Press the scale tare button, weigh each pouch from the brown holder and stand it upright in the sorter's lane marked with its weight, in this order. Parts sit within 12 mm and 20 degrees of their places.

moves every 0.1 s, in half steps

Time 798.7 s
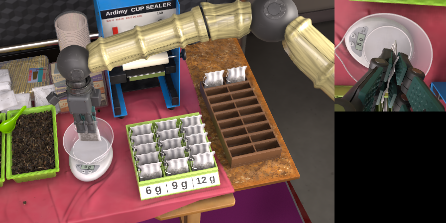C548 R443786497500600500506500600007e558706508

R536442513500494500500
R557456520500490500500
R578476530500488500500
R593490533500486500500
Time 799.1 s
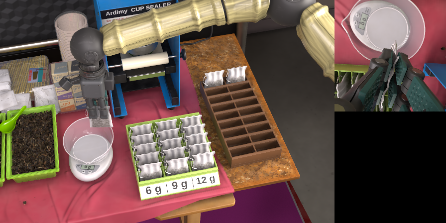C548 R454776501499600500500500600007e571699515

R599498537499484498500
R600502539499484498500
R599504537499484498500
R593506533501486497500
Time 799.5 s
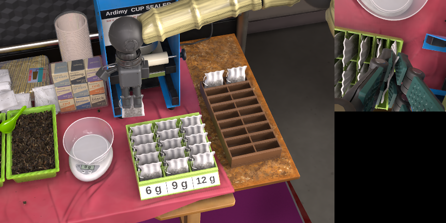C548 R477774509498600500488500599007e591697527

R576508526501486497500
R559508519500488496500
R546506515500492496500
R533504512499494498500
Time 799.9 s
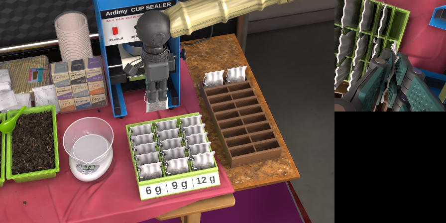C548 R491775514499600500480500598007e605697532

R516504505
R503504501
hold
hold
